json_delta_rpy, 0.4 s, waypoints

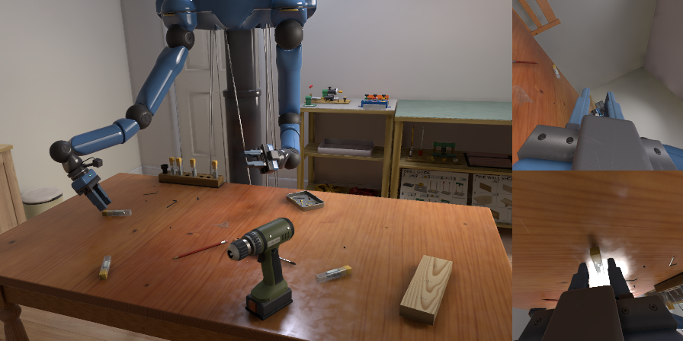R 524 -423 793, -4 50 -86, -100 -6 1, 34. L 489 71 940, 71 -67 23, -50 -26 82, 28. Base. Camera 1847 228 1367, -94 -9 -32, -8 100 -3

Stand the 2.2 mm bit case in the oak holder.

{"right": {"position": {"x": -0.2, "y": -0.6, "z": -22.0}, "rotation": {"roll": 0.2, "pitch": -0.6, "yaw": 0.0}}, "left": {"position": {"x": 0.0, "y": 0.1, "z": 0.0}, "rotation": {"roll": 0.0, "pitch": -0.1, "yaw": 0.0}}, "base": {"forward": -0.3, "left": 0.1, "turn_left": 0.0}}
